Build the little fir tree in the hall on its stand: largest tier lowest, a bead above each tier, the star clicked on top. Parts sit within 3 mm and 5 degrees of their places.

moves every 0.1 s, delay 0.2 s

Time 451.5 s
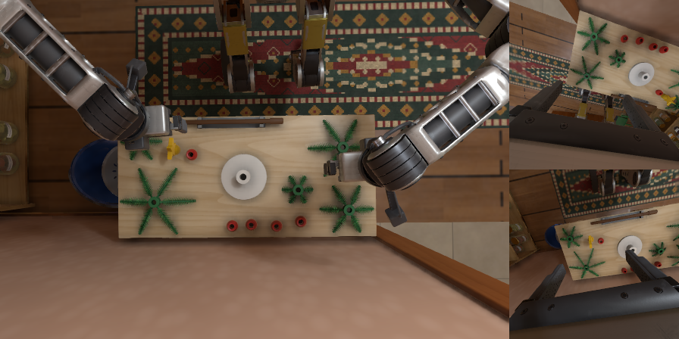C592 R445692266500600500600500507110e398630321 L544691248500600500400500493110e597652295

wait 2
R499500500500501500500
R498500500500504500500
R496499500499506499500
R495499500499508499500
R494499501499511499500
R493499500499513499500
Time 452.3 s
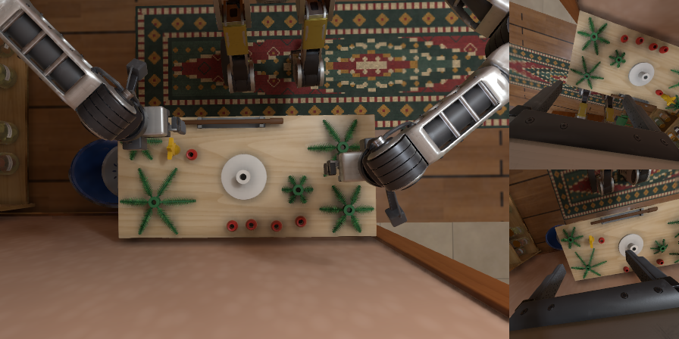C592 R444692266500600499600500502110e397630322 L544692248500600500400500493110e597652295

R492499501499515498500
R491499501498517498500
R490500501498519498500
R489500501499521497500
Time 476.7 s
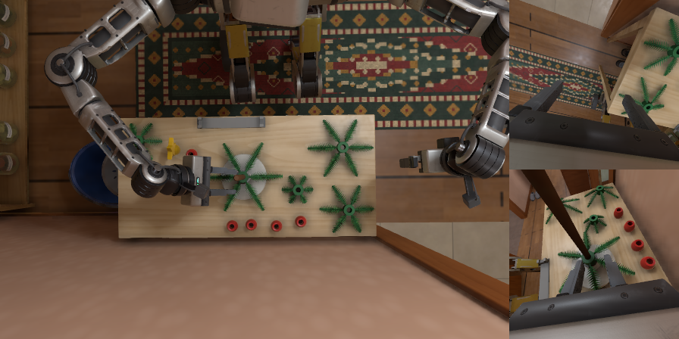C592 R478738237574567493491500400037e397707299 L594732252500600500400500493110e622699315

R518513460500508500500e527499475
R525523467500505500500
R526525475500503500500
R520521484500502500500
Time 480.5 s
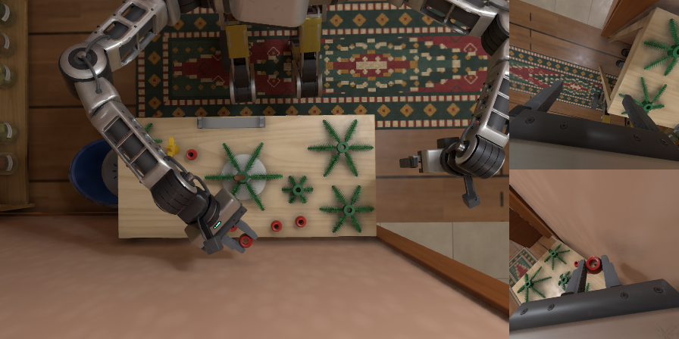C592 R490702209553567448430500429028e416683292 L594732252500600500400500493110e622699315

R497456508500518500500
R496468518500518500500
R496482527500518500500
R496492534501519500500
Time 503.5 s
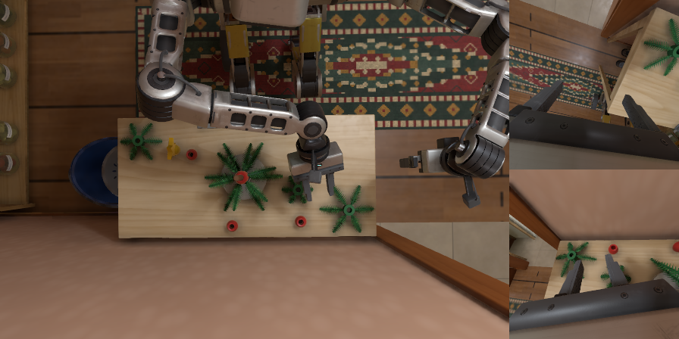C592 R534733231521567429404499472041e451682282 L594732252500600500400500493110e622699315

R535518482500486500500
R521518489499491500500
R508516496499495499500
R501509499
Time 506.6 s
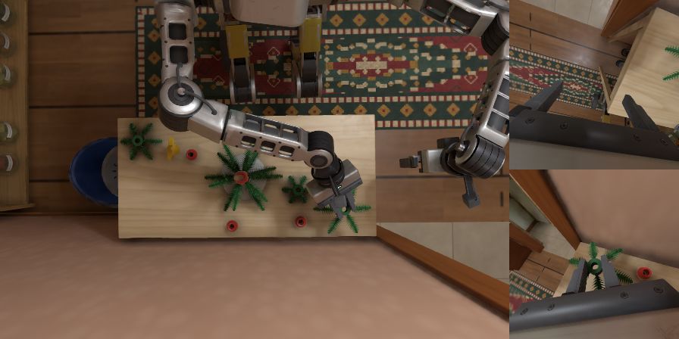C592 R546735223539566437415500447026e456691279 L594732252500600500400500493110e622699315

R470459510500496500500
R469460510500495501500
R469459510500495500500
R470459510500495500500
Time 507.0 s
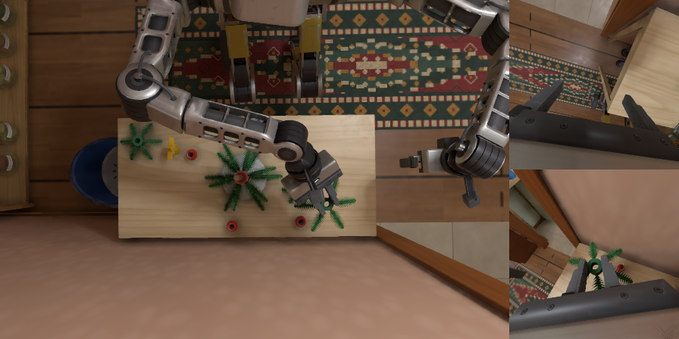C592 R531715228544567440419500441026e436681285 L594732252500600500400500493110e622699315

R470459509500496500500
R470460510500496500500
R469460510500495500500
R467461510501495500500
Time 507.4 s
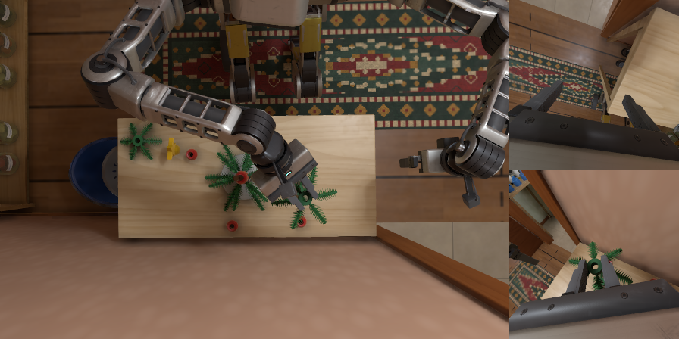C592 R519699231548567443423500436026e427679289 L594732252500600500400500493110e622699315

R462469512501496500500
R458479514500497500500e472501518
R456490514
R459500512500499501500
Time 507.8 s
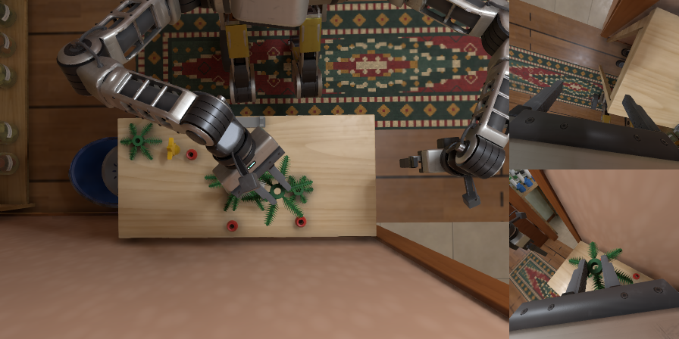C592 R504682236552567447428500430026e417678295 L594732252500600500400500493110e622699315

R474508508
R489512503500499500500
R498508501
R500503500
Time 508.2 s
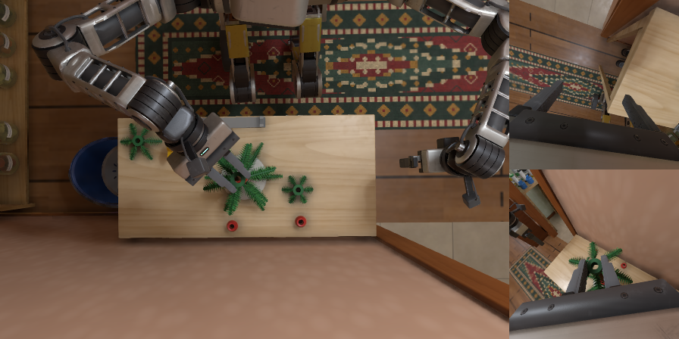C592 R487681241553567448430500429026e405682302 L594732252500600500400500493110e622699315

hold
hold
R500501500
R500502500
R500505500
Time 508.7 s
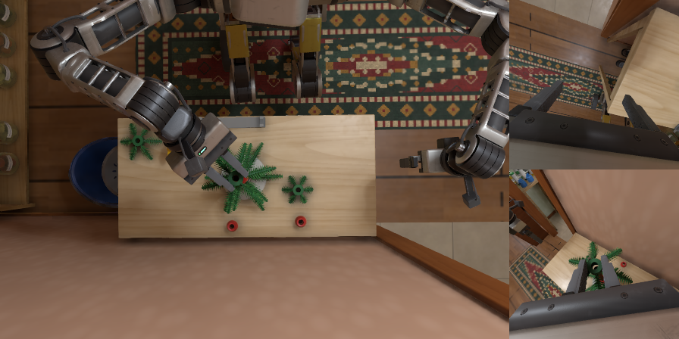C592 R487683242553567448430500428026e404683302 L594732252500600500400500493110e622699315

R500508500
R500513500
R500520500
R499531500
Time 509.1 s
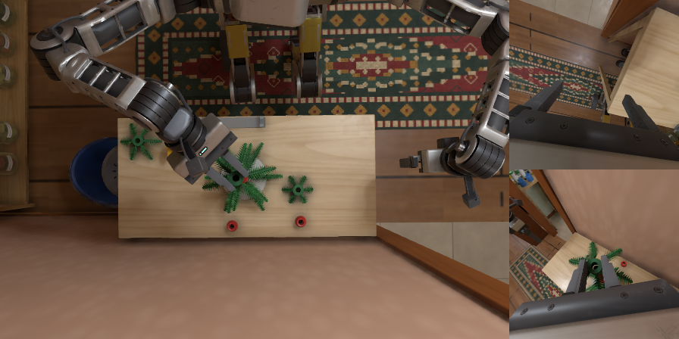C592 R487686242553567448430500428026e403684302 L594732252500600500400500493110e622699315

R500540500
R500546500e489516504
R500548500
R500545501
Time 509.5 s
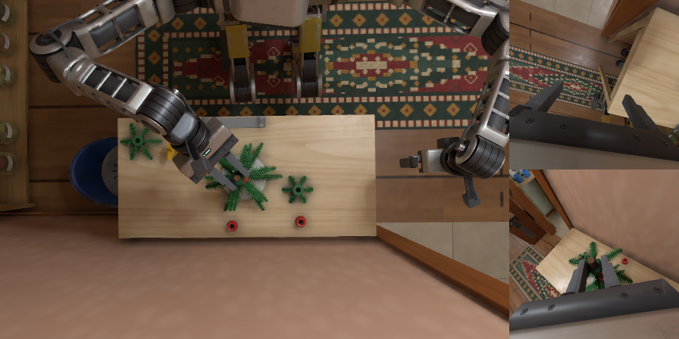C592 R487701242553567448430500429026e398691303 L594732252500600500400500493110e622699315

R500538501
R500526500
R500515500
R500507500
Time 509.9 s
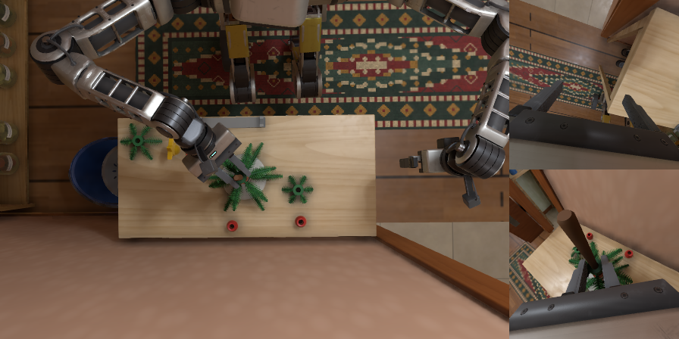C592 R487718242553567448430500428026e395697304 L594732252500600500400500493110e622699315

hold
R500502500
hold
R500502500501500500514
hold
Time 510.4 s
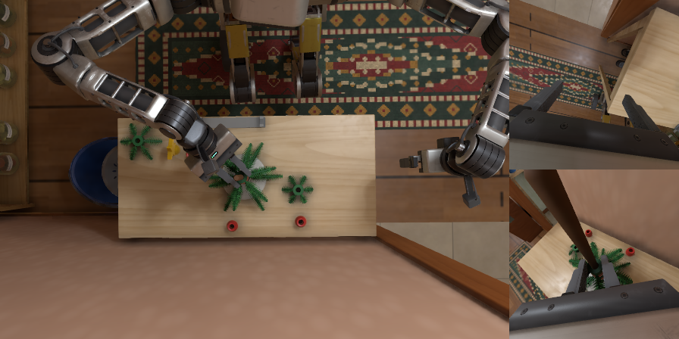C592 R487722242553566448430500428026e395699304 L594732252500600500400500493110e622699315

hold
hold
R499499501
R495496505500499501500
R489493509501497502500
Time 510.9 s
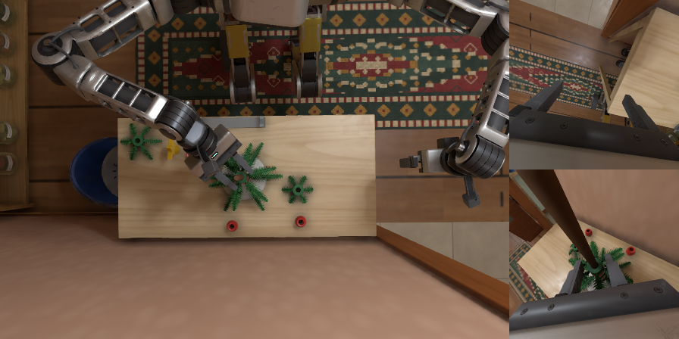C592 R486722242553567448430500428040e395699304 L594732252500600500400500493110e622699315

R476489512502495502497
R462487510503493503500
R454491500503494503500
R454498486502495502500e490507515
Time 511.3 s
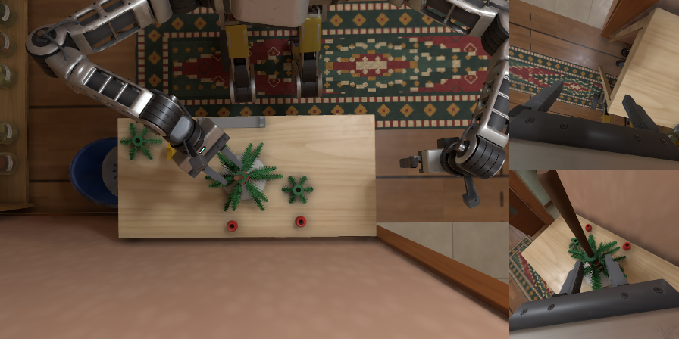C592 R476718246554570454435500424037e389701311 L594732252500600500400500493110e622699315

R464508471502494503500e500503499
R479515460503492504500e511499481
R499523456503492505500
R512527457502492505500
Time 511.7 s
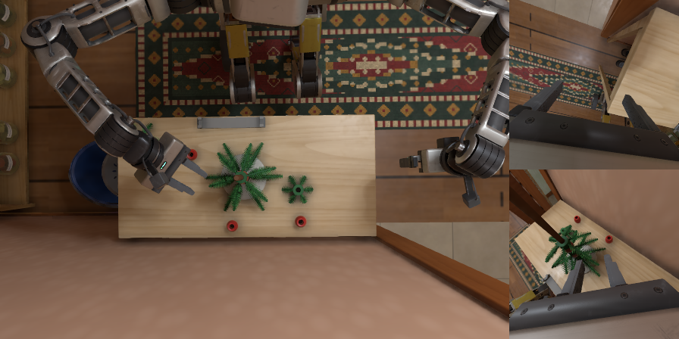C592 R461719237556573460442500419037e387703313 L594732252500600500400500493110e622699315

R521532462502493504500
R525536468502493504500
R527538474501494504500
R527536480501495503500
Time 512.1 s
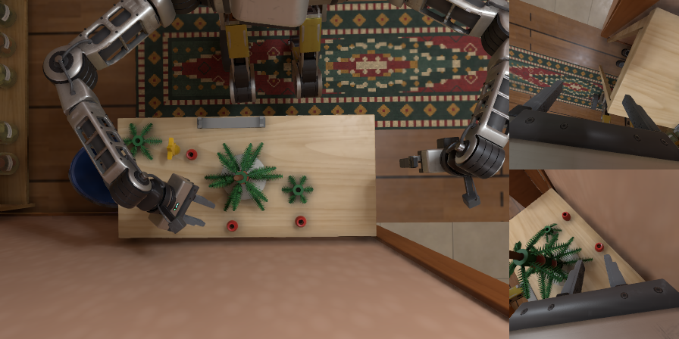C592 R468734218555579472453501412037e402704295 L594732252500600500400500493110e622699315

R520527486500497502500
R513517491500498501500
R506508496
hold
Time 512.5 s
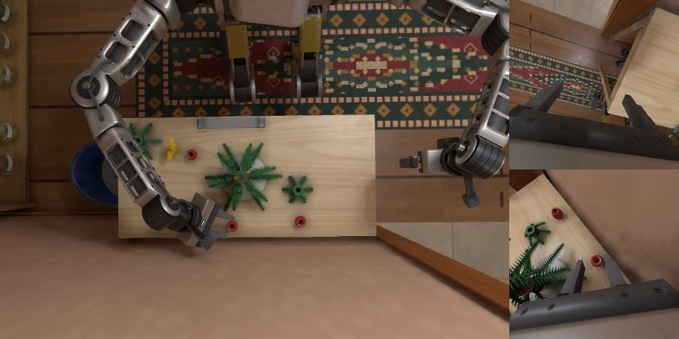C592 R477746212554581476459500409037e411708287 L594732252500600500400500493110e622699315

hold
R500504500
R501509500
R503516499
R503520498
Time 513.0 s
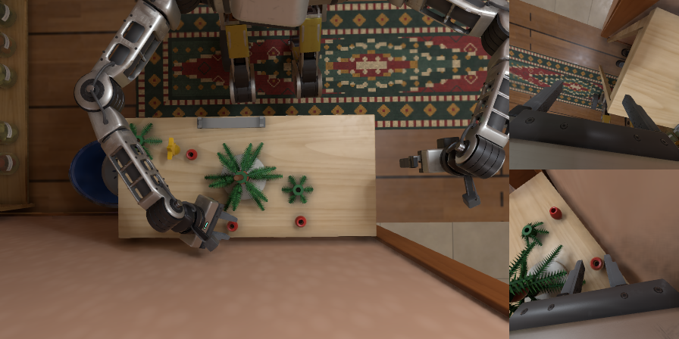C592 R478747211554581476459500409037e411708286 L594732252500600500400500493110e622699315

R503519498
R503515499
R502509499
R501504500
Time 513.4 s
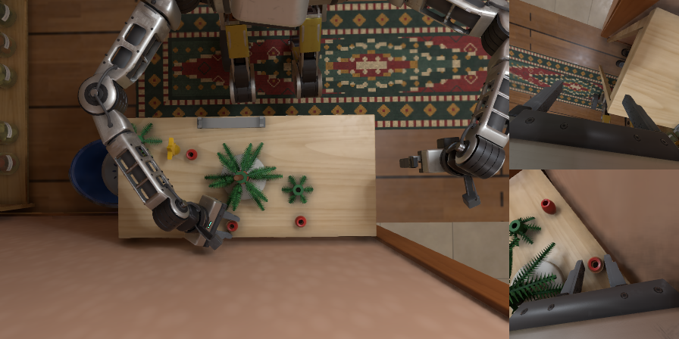C592 R479756211554581476459500409037e412712285 L594732252500600500400500493110e622699315

R500501500
hold
R500500500500500500463
hold
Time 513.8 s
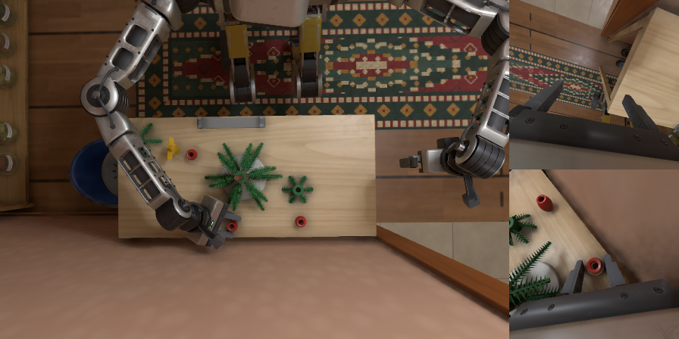C592 R479757211554581476459500409037e412713285 L594732252500600500400500493110e622699315

hold
hold
R500499500
R499493501
R497485501
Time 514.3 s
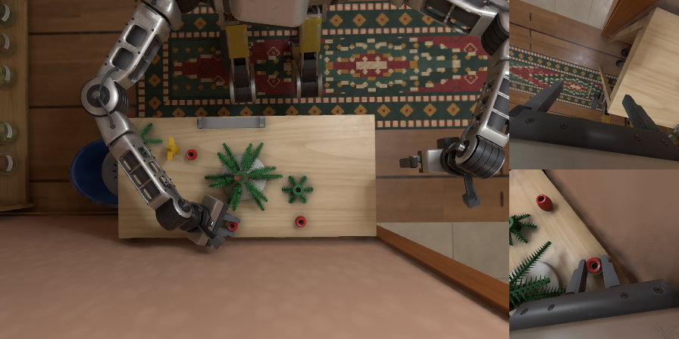C592 R479758211554581476459500409026e412713285 L594732252500600500400500493110e622699315

R494473502
R491463504e496482504
R491455506e496477506
R493452507
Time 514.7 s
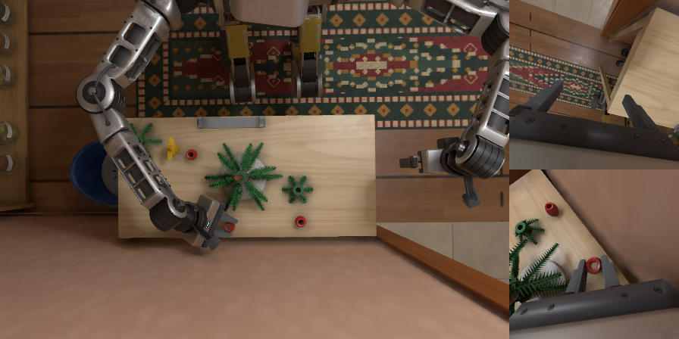C592 R477749211554581476459500409026e411710286 L594732252500600500400500493110e622699315

R496451509500501500500
R500450512
R504452514500501500500
R508453515500502500500
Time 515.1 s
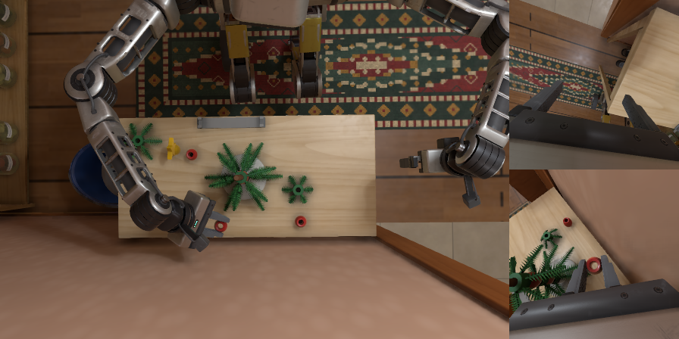C592 R475724216554581475458500409026e410699289 L594732252500600500400500493110e622699315

R510454517500502501500
R512454518500502500500
R512454518500502500500
R512455519500502500500
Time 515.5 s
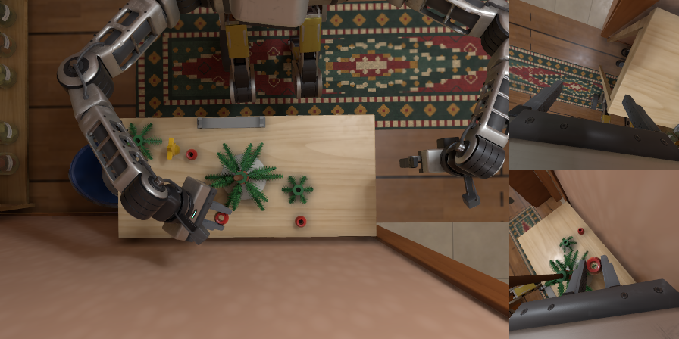C592 R479704223553581473455500411026e412689291 L594732252500600500400500493110e622699315

R513455520500502500500e511474507
R513459522500502500500
R512475529500502500500
R511493533
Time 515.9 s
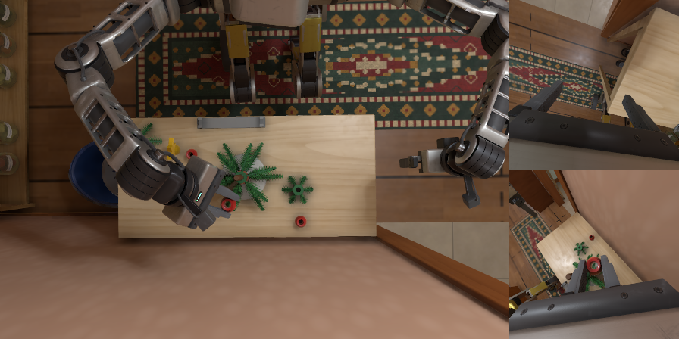C592 R484686231552581472453500412026e416681293 L594732252500600500400500493110e622699315

R506506523
R503511510
R501509501501500500500
hold
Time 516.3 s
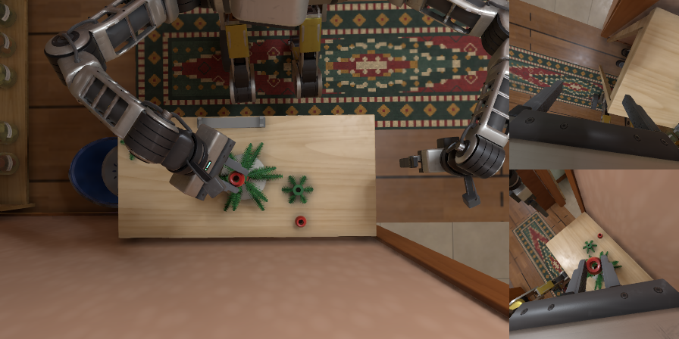C592 R488684242551581471451499413026e413678297 L594732252500600500400500493110e622699315

hold
R500500500
hold
R498500500
R497500500
R498502500
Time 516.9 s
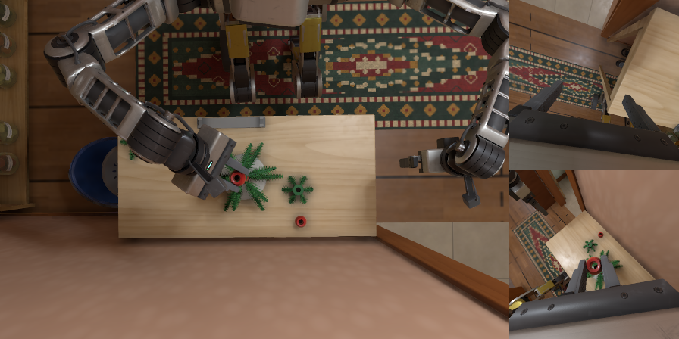C592 R488685242551581471451500413026e412679297 L594732252500600500400500493110e622699315

R499504500
R500505500
R500507500
R500512500
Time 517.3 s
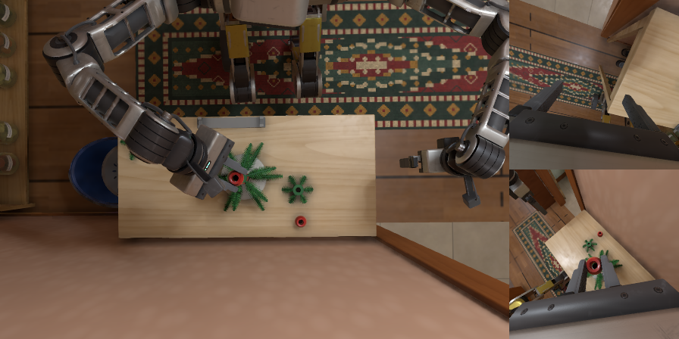C592 R487686242551581471451500413026e412679297 L594732252500600500400500493110e622699315

R500518500
R500527500
R500536500
R500542500e486516503
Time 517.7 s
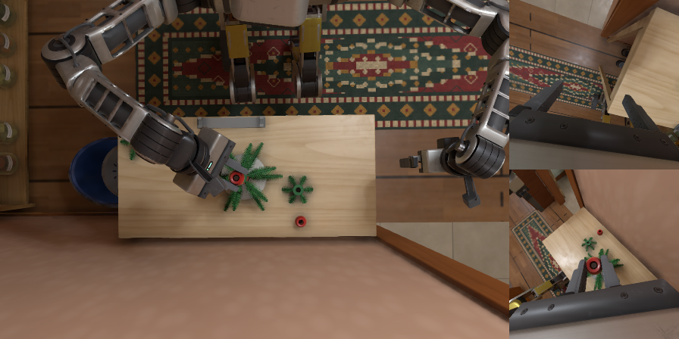C592 R487693242551581471451500413026e409682297 L594732252500600500400500493110e622699315

R500543500e487515504
R500539501
R500533500
R500522500
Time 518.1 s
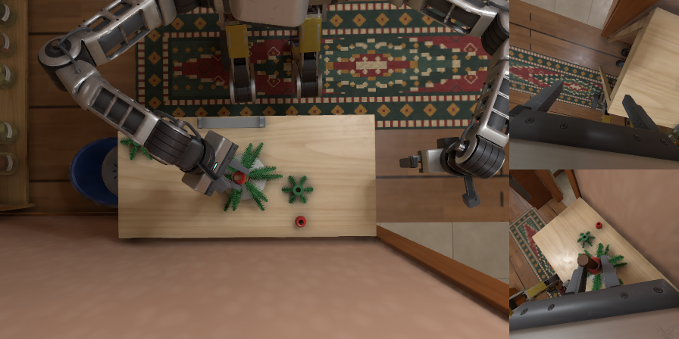C592 R487713242551581471451500413026e403690298 L594732252500600500400500493110e622699315

R500513500
R500506500
hold
hold
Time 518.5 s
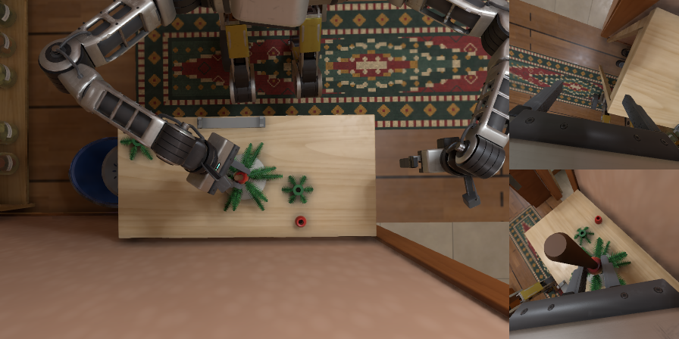C592 R487719242551581471451500413026e402693298 L594732252500600500400500493110e622699315

R500502500500500500512
hold
hold
hold
R497498501
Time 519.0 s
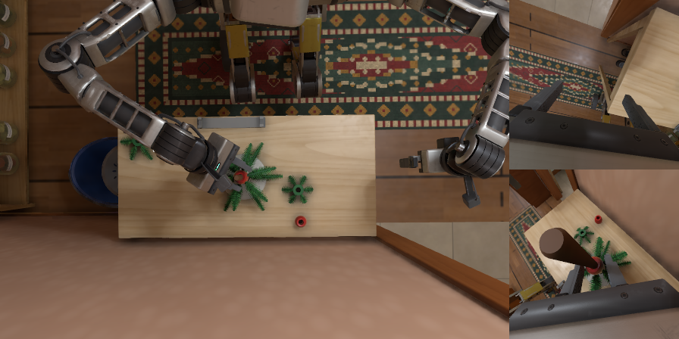C592 R487720242551581471451500413038e401693298 L594732252500600500400500493110e622699315

R492495504
R484489510
R473484515500501500500
R463489518499504499503
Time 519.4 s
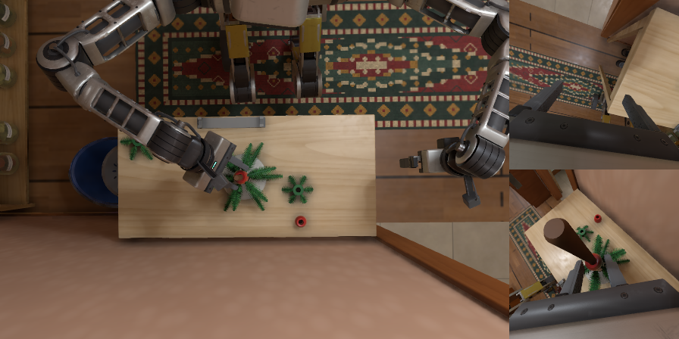C592 R484718244551581471451500413038e400694299 L594732252500600500400500493110e622699315

R457502518498507498500
R454513516498510498500
R454518514498511497500
R455520514497512497500
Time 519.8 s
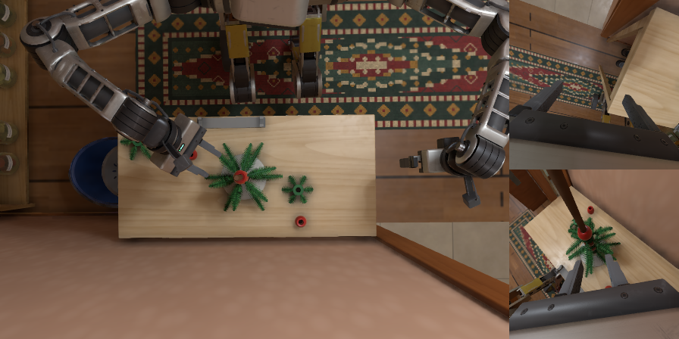C592 R467716251551579465444499417041e390698311 L594732252500600500400500493110e622699315

R455520515497512497500
R455520515497511497500
R454520514497511497500
R454519514497512497500e498527550
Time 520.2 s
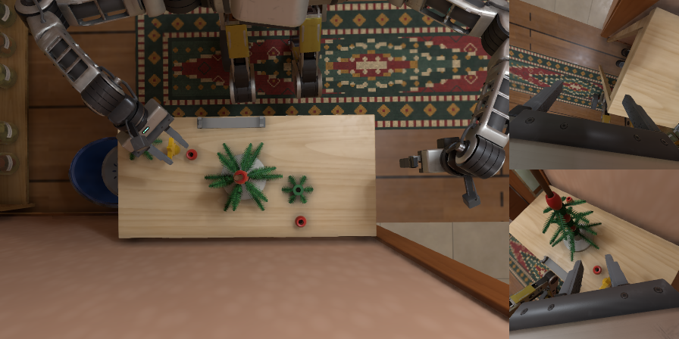C592 R445726258547574451429499430041e378713337 L594732252500600500400500493110e622699315

R454520515497512497500e502529550
R457521513497511497500e506526546
R462524511498510497500e509522539
R473524508498508498500e509514529
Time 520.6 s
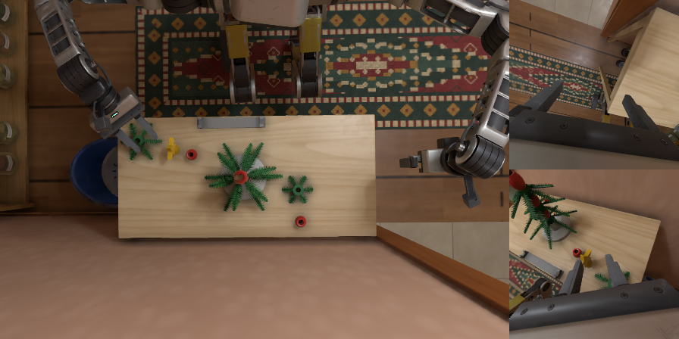C592 R425735264541569440417500444041e378725359 L594732252500600500400500493110e622699315

R488520504
R497513501500502500500
hold
hold
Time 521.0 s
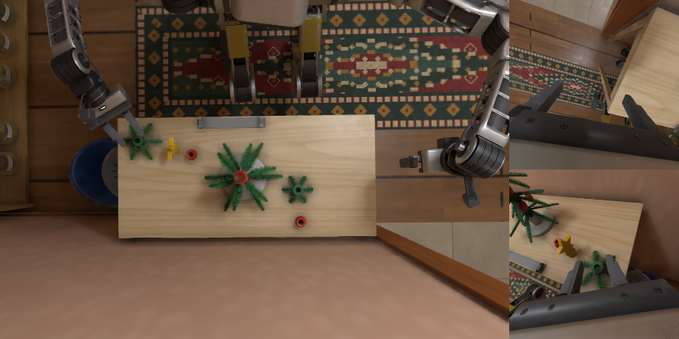C592 R417743266537567436414500450041e381729368 L594732252500600500400500493110e622699315

hold
R501506499
R501512498
R501516498
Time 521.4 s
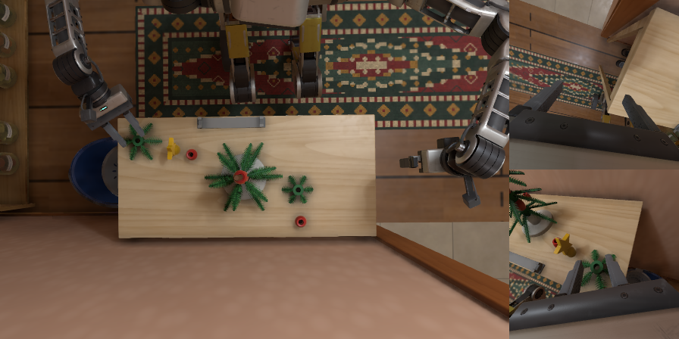C592 R418745266537567436413500451041e381729369 L594732252500600500400500493110e622699315

R502517498500499500500
R501511498
R500505498
hold
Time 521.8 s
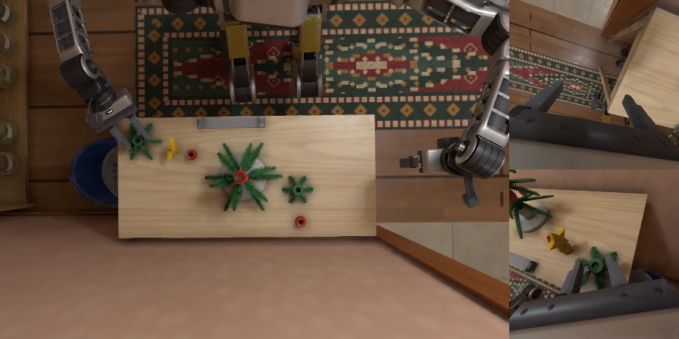C592 R418751265538567436414500450041e381729369 L594732252500600500400500493110e622699315

hold
R500500501500500500460
hold
R500500500
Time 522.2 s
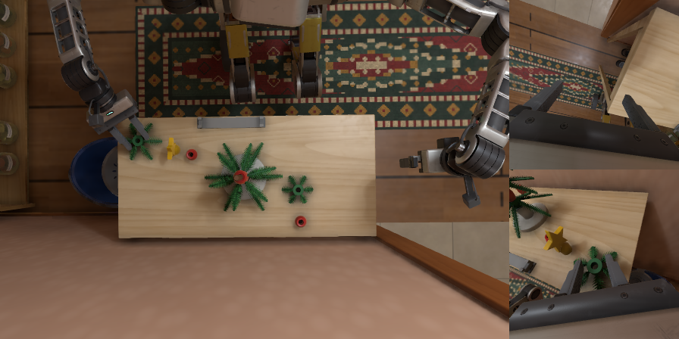C592 R418752265538567436414500450041e381728369 L594732252500600500400500493110e622699315

hold
R500499500
R500493500
R501484500500501500500e499502495
R503470499e497500490
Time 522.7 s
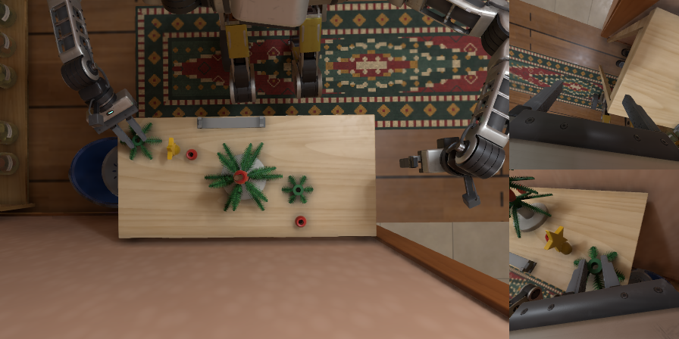C592 R418751265538567436414500450026e381728369 L594732252500600500400500493110e622699315

R506458497500502500500e495494481
R513452495500503500500e493488474
R520452492500504500500e492485467
R525454490500506500500
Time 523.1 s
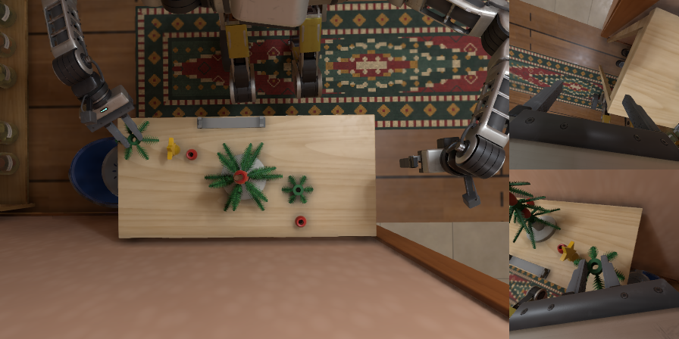C592 R420736264536567435412500452026e379728365 L594732252500600500400500493110e622699315

R527455490500506500500
R529456490500506500500
R529456489499506500500
R528456489499506500500
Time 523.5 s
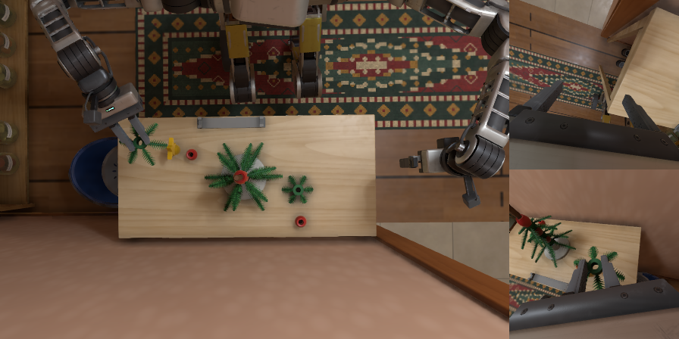C592 R431716260530567432409500459026e377719348 L594732252500600500400500493110e622699315

R528455490500506500500
R529455490500506500500
R529456489500506500500e522460466
R529458489500507500500
